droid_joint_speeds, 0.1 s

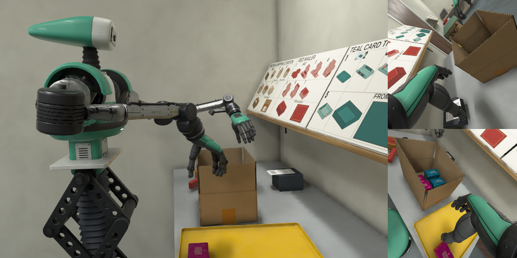R joints 57 82 -66 127 79 -52 19, 385 -219 229, -16 9 -98, 87 49 -9, 75, tips 15 2 124, 21 92 126, 4 92 125, -13 92 121, -28 94 108. L joints 56 38 -34 59 94 -80 -82, 592 256 232, 21 -15 -97, -12 98 -18, 96, tips 15 12 123, 21 -106 124, 4 -107 125, -13 -107 122, -28 -104 102. Torso joints 367. Base. Camera 342 -1196 503, 2 99 -14, 100 -3 -6

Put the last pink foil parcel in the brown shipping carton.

[-0.53, 0.66, -0.40, -0.11, -0.23, 1.30, 0.49, 0.22, 0.000, 0.000, 0.000, 0.000, 0.000, 0.000, 0.000, 0.000, 0.000, 0.000, 0.000, 0.000, 0.000, 0.000, 0.000, -0.01, 0.01, 0.00, 0.03, 0.00, 0.00, 0.02, 0.00, 0.000, 0.000, 0.000, 0.000, 0.000, 0.000, 0.000, 0.000, 0.000, 0.000, 0.000, 0.000, 0.000, 0.000, 0.000, 0.000, 0.000, 0.000, 0.00]
